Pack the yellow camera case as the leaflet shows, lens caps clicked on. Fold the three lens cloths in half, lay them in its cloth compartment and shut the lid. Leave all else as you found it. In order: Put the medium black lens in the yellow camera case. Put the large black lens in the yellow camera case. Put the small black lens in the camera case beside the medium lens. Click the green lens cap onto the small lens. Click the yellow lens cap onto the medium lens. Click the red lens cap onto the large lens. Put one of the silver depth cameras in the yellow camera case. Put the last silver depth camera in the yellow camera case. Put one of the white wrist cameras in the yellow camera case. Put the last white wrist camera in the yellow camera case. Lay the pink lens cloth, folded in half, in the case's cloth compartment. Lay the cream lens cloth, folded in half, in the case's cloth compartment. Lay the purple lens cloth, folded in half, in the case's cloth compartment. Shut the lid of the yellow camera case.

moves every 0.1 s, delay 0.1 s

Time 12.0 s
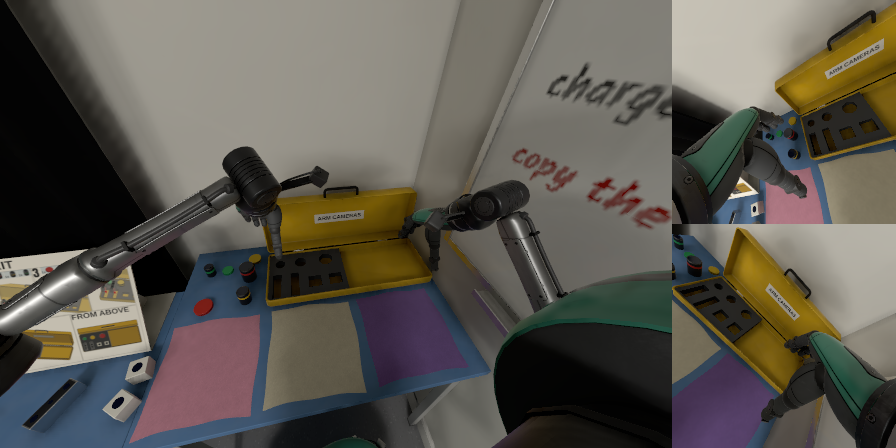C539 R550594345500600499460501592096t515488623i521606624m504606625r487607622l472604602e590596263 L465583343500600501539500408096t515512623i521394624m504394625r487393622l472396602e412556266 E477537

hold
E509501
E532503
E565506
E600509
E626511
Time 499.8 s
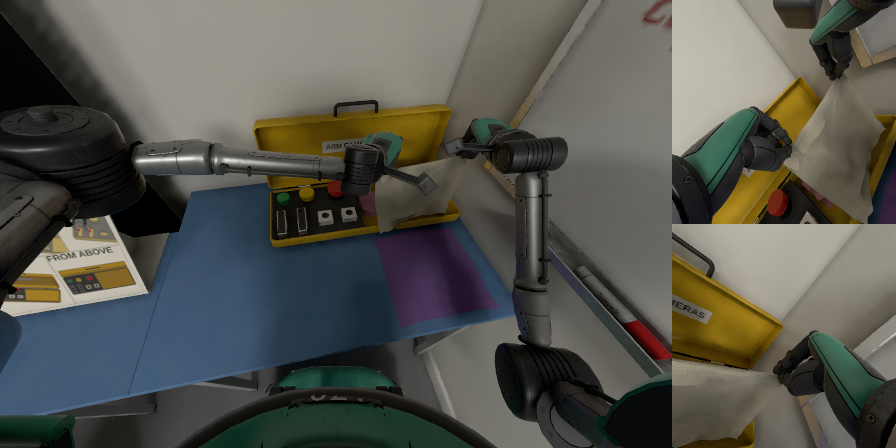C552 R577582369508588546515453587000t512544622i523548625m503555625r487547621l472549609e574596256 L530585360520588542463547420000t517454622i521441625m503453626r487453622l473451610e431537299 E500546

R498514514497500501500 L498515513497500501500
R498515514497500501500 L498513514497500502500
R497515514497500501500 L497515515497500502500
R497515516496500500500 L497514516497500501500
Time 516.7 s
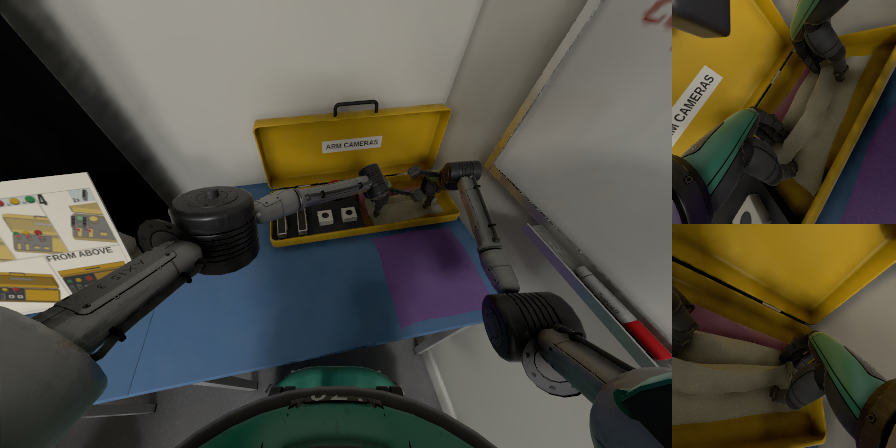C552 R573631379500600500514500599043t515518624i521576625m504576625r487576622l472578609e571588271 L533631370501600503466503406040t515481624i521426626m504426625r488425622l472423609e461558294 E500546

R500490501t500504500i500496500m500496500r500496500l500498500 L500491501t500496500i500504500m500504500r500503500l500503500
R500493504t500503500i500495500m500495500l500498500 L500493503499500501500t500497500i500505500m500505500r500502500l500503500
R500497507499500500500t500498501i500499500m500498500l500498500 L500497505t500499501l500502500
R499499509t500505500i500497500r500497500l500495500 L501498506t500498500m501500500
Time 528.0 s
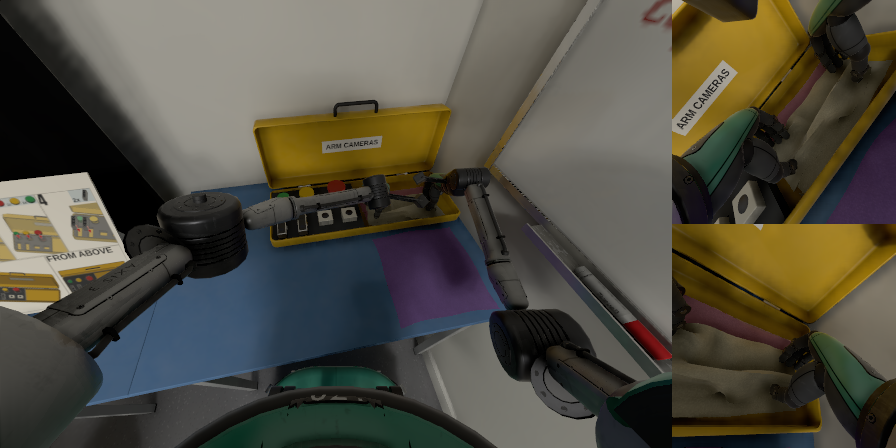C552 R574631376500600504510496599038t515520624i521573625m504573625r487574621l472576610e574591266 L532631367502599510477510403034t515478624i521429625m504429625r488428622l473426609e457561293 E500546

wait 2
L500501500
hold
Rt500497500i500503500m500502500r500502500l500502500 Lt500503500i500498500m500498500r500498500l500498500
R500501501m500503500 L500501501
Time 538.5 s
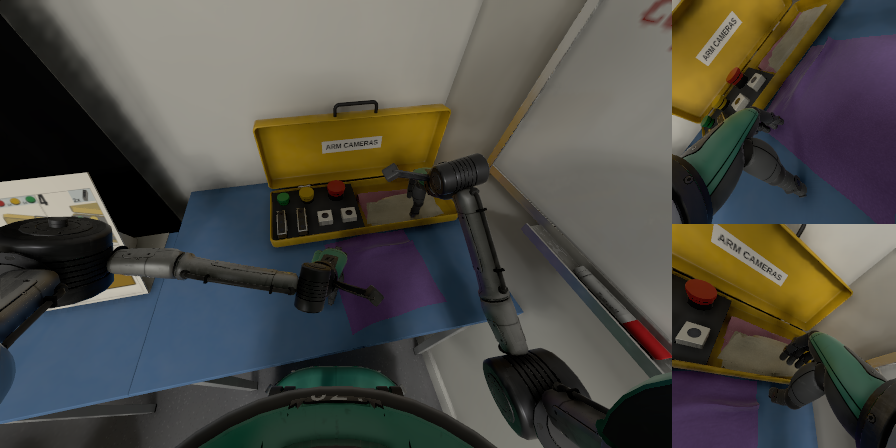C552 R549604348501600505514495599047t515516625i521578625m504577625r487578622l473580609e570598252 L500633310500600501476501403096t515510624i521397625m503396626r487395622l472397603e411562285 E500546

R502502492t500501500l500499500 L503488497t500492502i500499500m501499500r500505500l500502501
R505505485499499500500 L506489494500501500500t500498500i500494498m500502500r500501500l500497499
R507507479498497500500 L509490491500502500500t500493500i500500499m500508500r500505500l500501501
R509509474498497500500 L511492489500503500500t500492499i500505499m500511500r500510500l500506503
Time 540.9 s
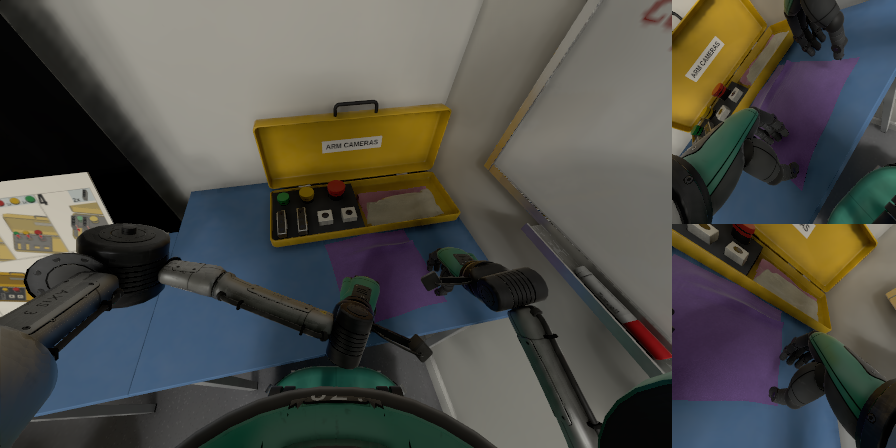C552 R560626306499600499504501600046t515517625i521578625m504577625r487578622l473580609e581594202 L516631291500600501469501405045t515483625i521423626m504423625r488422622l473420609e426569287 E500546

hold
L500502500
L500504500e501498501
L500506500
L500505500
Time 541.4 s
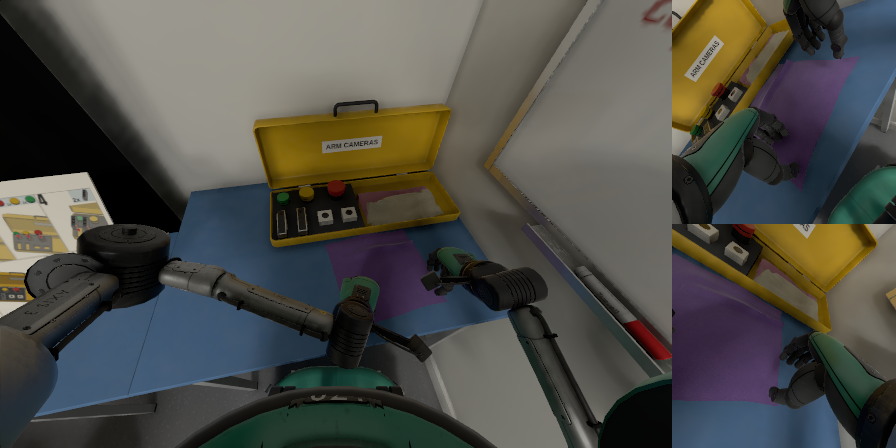C552 R560626306500600499504501600046t515517625i521578625m504577625r487578622l473580609e581594202 L516632291500600501469501405045t515483625i521423626m504423625r488422622l473420609e426569287 E500546

L500505499
L500504500
L500504500
hold
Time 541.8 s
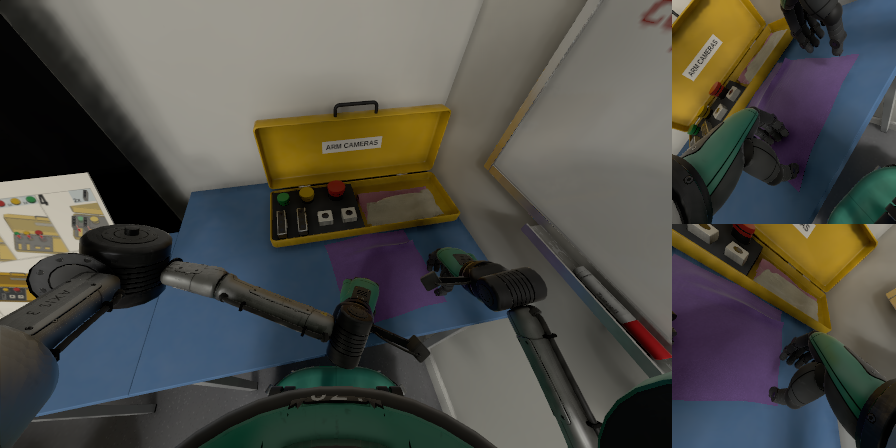C552 R560626306500600499504501600046t515517625i521578625m504577625r487578622l473580609e581594203 L516633291500600501469501405046t515484625i521423626m504423625r488422622l473420609e427570287 E500546

hold
Lt500495500i500506500m500505500r500506500l500506500
hold
Lm500505500r500506500
Lt501494500i500507500m500505500r500506500l500505500
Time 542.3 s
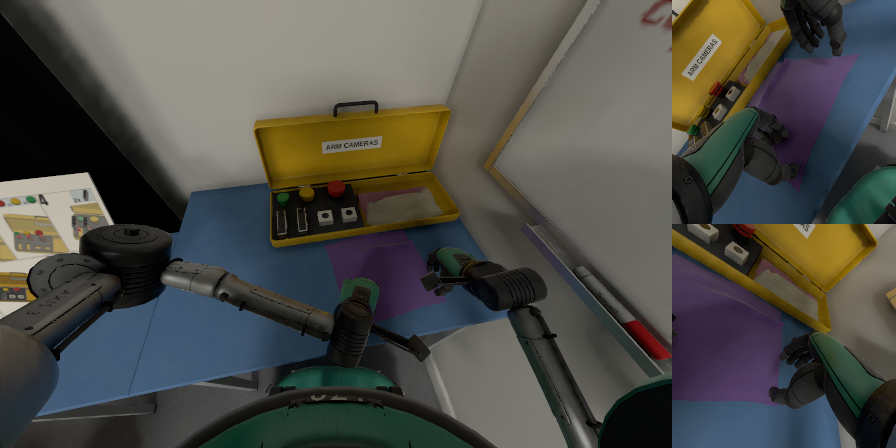C552 R560626306500600499504501600046t515517625i521578625m504577625r487578622l473580609e581594203 L516633291500600501469501405042t514483625i521426626m504427625r488427622l473426609e427570287 E500546

Li500507500m500505500r500506500l500505500
Lt501494500i500508499m500505500r500506500l500505500
Lt501493500i500504499m500505500r500506500l500505500
Lt501492499m500505500r500506500l500505500
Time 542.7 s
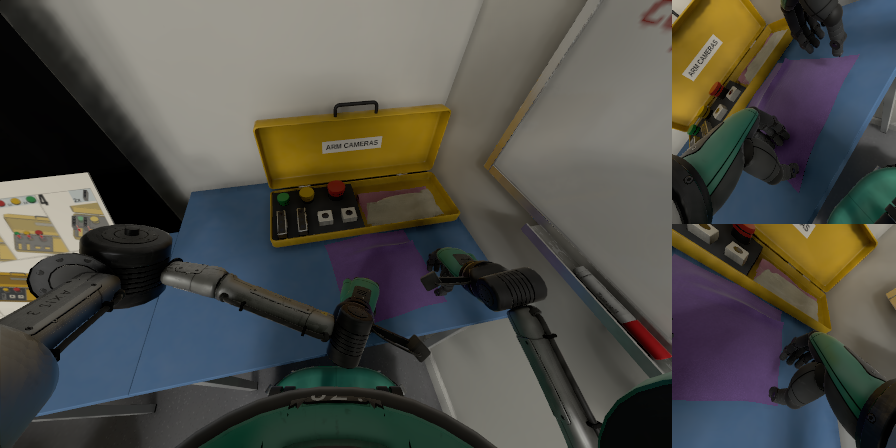C552 R560626306500600499504501600046t515517625i521578625m504577625r487578622l473580609e581594203 L516633291500600501469501405034t514482625i521432626m504434625r488435622l473432609e427570287 E500546

Lt501492500m500505500r500506499l500505500
L499504501t501492499m500505500r500506499l500505500
Lm500505500r500506500l500505500
Lt501490499m500505500l500505500
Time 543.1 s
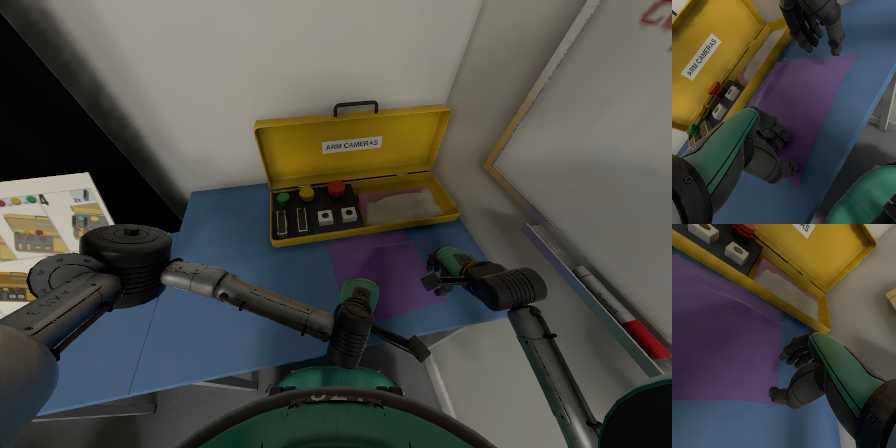C552 R560626306500600499504501600046t515517625i521578625m504577625r487578622l473580609e581594203 L516633291500600500469500405030t514481625i521431625m504439625r488441621l473437609e427570287 E500546

Lm500505500r500505500l500505500
Lm500505500r500506500l500505500
Lt501490500m500505500r500506500l500505500
Lt501489499m500506500r500505500l500505500
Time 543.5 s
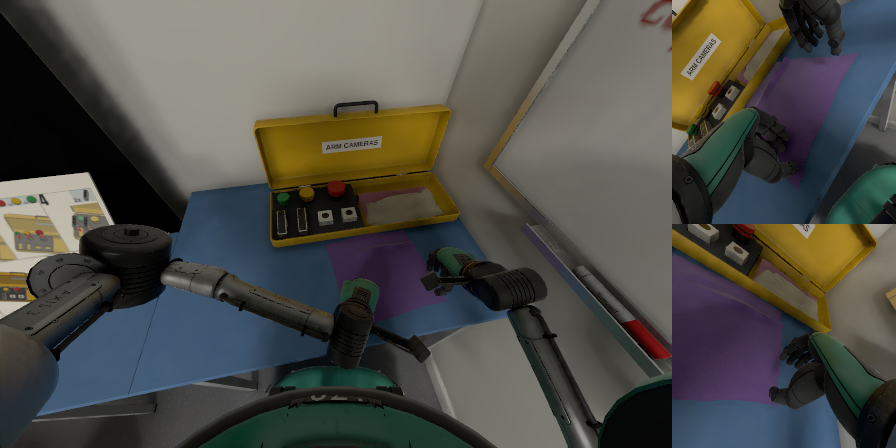C552 R560626306500600499504501600046t515517625i521578625m504577625r487578622l473580609e581594203 L516633291500600500469500405027t514480625i521431625m504445626r487448622l473443609e427570287 E500546

Lt501488499m500506500r500504500l500505500
Lt501492499m500506500l500505500
Lt501486498i500503500m500501499r500495500l500497500
Lt502477495i500508499m500502498l500496500
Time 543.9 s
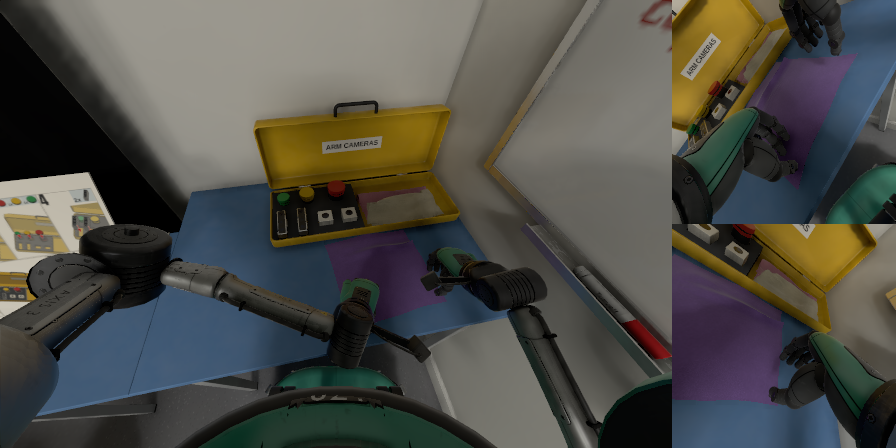C552 R560626306500600499504501600046t515517625i521578625m504577625r487578622l473580609e581594203 L516633291500600500469500405022t514479626i521431625m504452626r487452622l473449609e427570287 E500546

Lt503468491i500513497m500504497r500496500l500496500
Lt504467490i500512496m500505497l500499500
Lt502481493i500508497m500505498r500501500l500502500
Lt500492497r500502500
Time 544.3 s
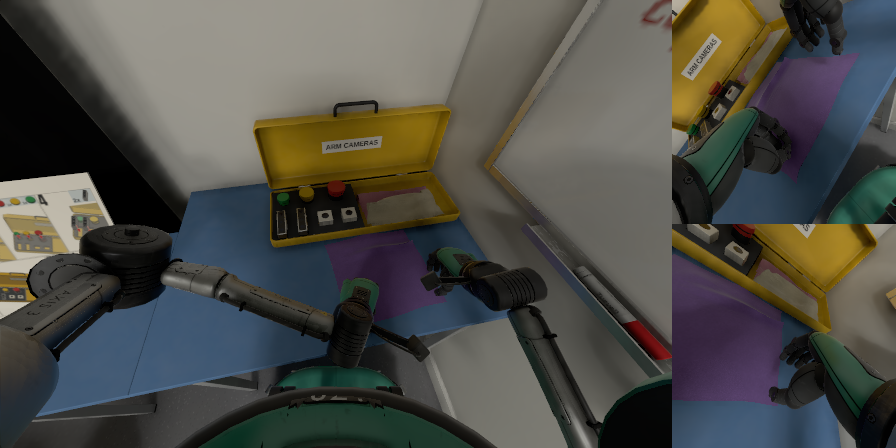C552 R560626306500600499504501600046t515517625i521578625m504577625r487578622l473580609e580594202 L516634291500600501469501405000t517451619i521442623m504455623r487447622l473445609e426570287 E500546

Lt498513505i500495502m500498502r500503500
Lt498509505i500498502r500505500l500505500
Li500499502m500497502
R500500500 Lt499502503i500500502
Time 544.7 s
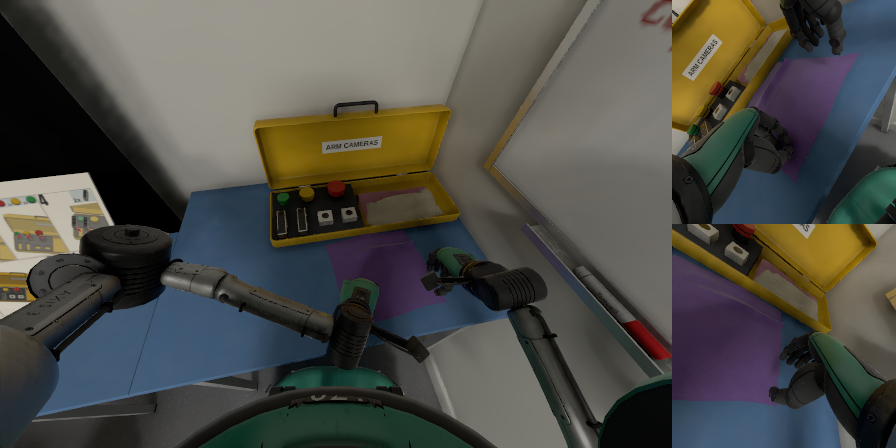C552 R560626306500600499504501600046t515517625i521578625m504577625r487578622l473580609e581594203 L516634291501600501469501405000t516458623i521441624m504455624r487451622l472449609e427570287 E500546

L500500500500500500500t499500501i500502501
Lt499498501i500503501m500499501
Lt499497500i500505500
Li500506500
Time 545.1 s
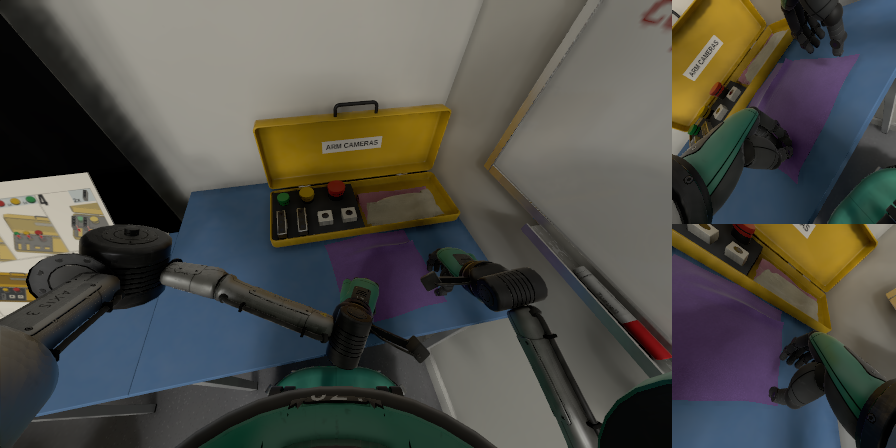C552 R560626306500600499504501600046t515517625i521578625m504577625r487578622l473580609e581594202 L516633291501600502469502405000t516456624i521443626m504454625r487453622l473451609e426570287 E500546

Lt499497500i500507499
Li500508499
Li500509498
L500500499t499494497i500508497m500502499
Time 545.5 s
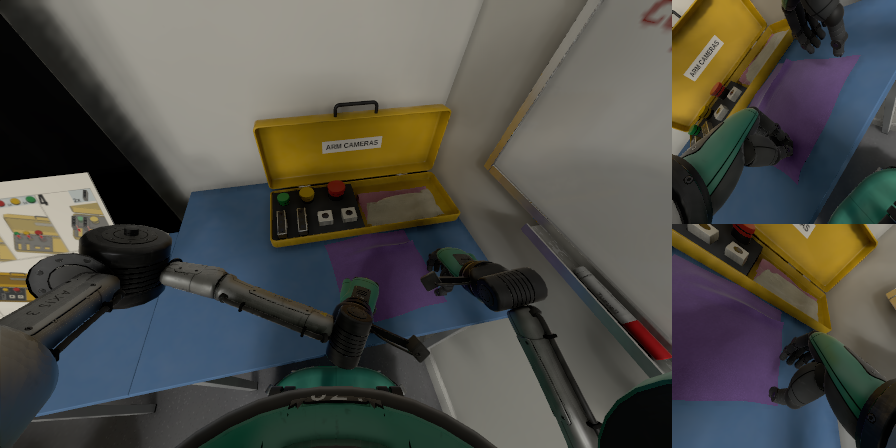C552 R560626306500600499504501600046t515517625i521578625m504577625r487578622l473580609e581594202 L516633291501600502469502405000t516456625i521445627m504453626r487453622l473451609e426570287 E500546

L500497499t500484493i499512495m501504497
L500494500t502474489i498517493m501506496
L500493500i498515494
L500494501
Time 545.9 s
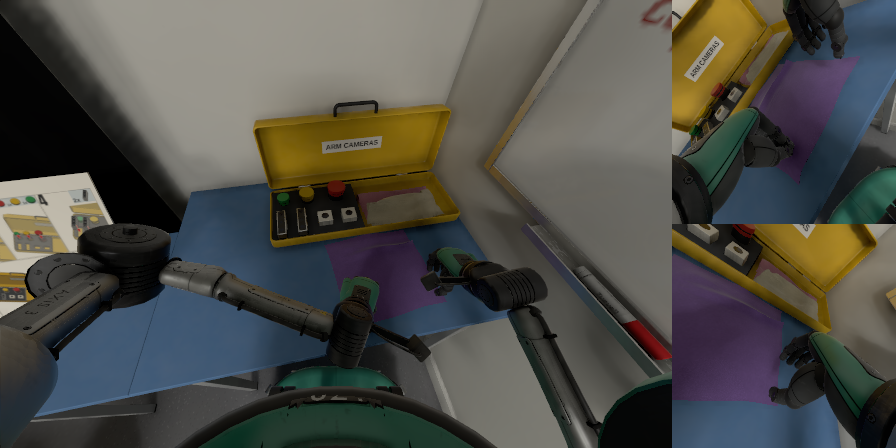C552 R560626306500600499504501600046t515517625i521578625m504577625r487578622l473580609e581594202 L516632291501600501469502405000t515455625i523449626m505455624r487453622l473451609e426569287 E500546

L500494501
L500493501t500502500i499501500m499495501r500496500l500496500
L501493501
hold
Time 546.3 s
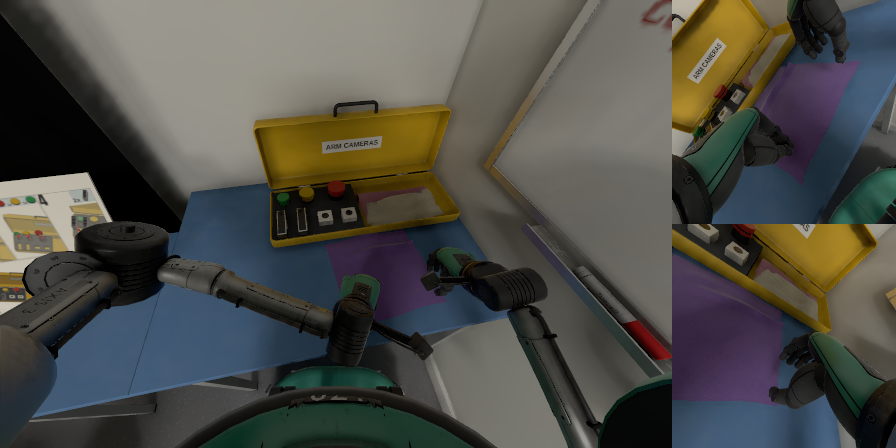C552 R560626306500600499504501600046t515517625i521578625m504577625r487578622l473580609e581594202 L516629292501600501469502405000t515456625i522448626m504453624r487451622l473450609e426569287 E500546

Lt499500499
Lt500499499
Lt500497499i500503499
hold
Lt501496499
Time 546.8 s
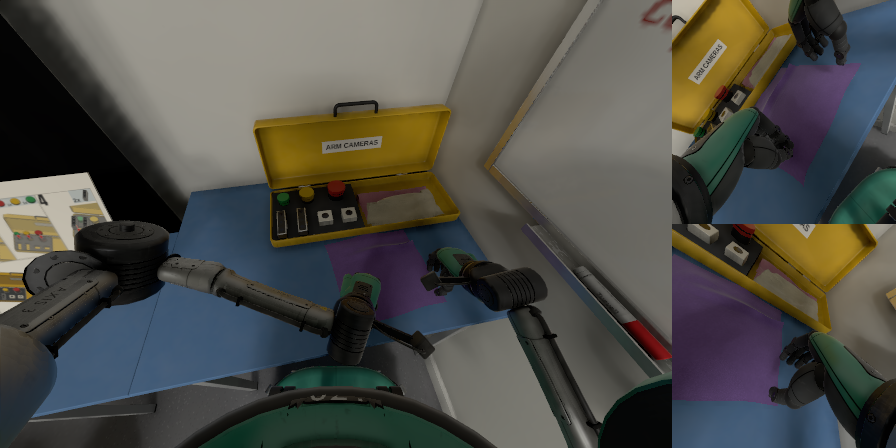C552 R560626306500600499504501600046t515517625i521578625m504577625r487578622l473580609e581594202 L516629292501600501469502405000t514458625i521449626m504450625r487449622l473447609e426568287 E500546

hold
Lt501497499
Lt500497499
Li500501500
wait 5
Lt501496499i499503499
hold
hold
Lt501497499
hold
hold
hold
Li500502499
hold
Lm501501500
Lt500496499i500503499
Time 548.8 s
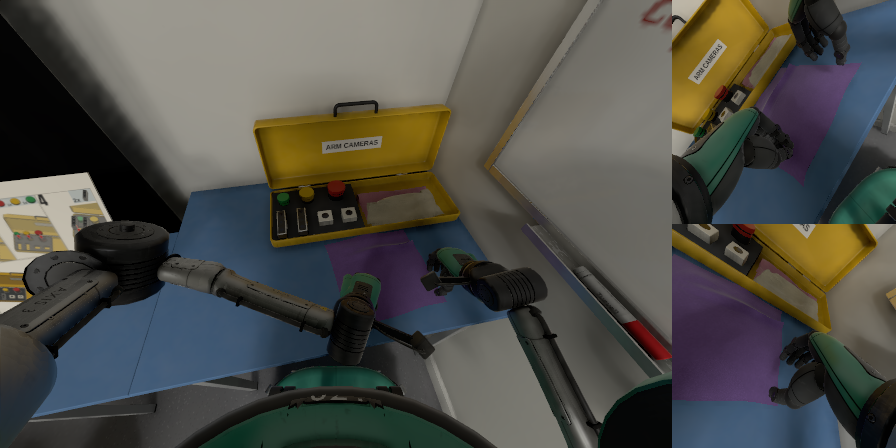C552 R560626306500600499504501600046t515517625i521578625m504577625r487578622l473580609e581594202 L516629292501600501469502405000t515457624i522448626m504450625r487449622l473447609e426568287 E500546

hold
Lm500501499
Li499503499
Lt501496499i499504499
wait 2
Lt500498499i500503499
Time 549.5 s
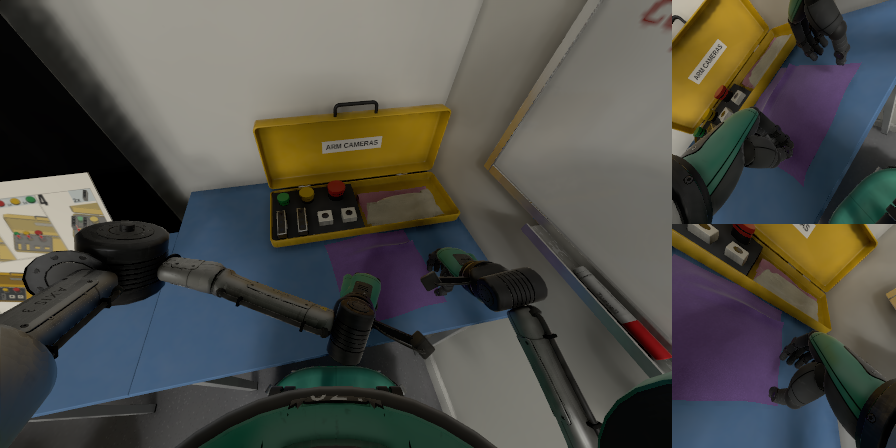C552 R560626306500600499504501600046t515517625i521578625m504577625r487578622l473580609e581594202 L516629292501600501469502405000t514458625i522449626m504450625r487449622l473447609e426568287 E500546

hold
Li500502499
hold
hold
Lt501497499i500499500
hold
hold
Lt500497499
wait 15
Li500498500
hold
hold
hold
Li501498500
Lt500497498
hold
R500499500 Lt500500499i501495501m500498501r500498500l499498500
R500498501 L499500501500498500500t500511501i501484503m499487502r499487501l497488502
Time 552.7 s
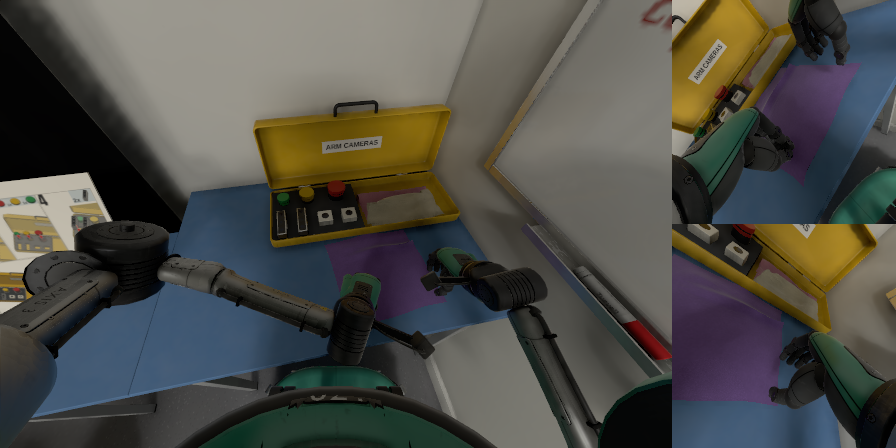C552 R560626306500600499504501600046t515517625i521578625m504577625r487578622l473580609e581594202 L516629292501600501469502405000t514459624i522450625m504450625r487449622l473447609e426568287 E500546

R500497501 L499500501500496500500t500527501i501470502m500474502r500475501l498474502
R500497501 L499500502500496500500t500532500i501465500m500466500r500473500l500470500
R500497501 L500500502500496500500i499475498m500476499r501481499
R500497501 L500500502500496500500i499488497r501489499l501488498
